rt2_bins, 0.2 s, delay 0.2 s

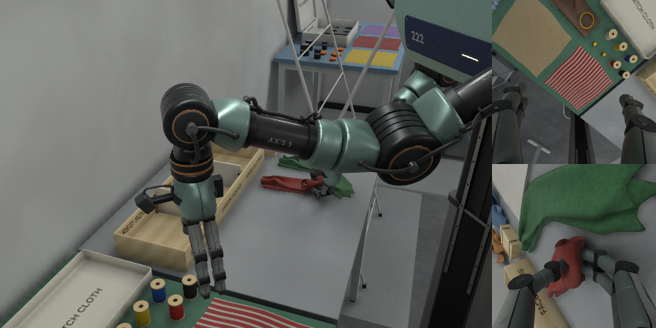R 130 -419 30, 4 -62 -78, -5 78 -62, 13, tips 0 -15 143, 12 16 145, -12 15 145. L 613 97 312, 0 0 -100, 0 -100 0, 126, tips 0 75 145, 12 -74 147, -12 -74 147. Base. Camera 733 662 800, -29 -82 -50, -94 34 -1

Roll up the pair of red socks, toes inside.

0 128 128 127 129 129 128 255 128 128 128 128 128 128 128 128 128 128 128 128 128 128 128 0 128 128 128 128 128 128 128 128 128 128 128 128
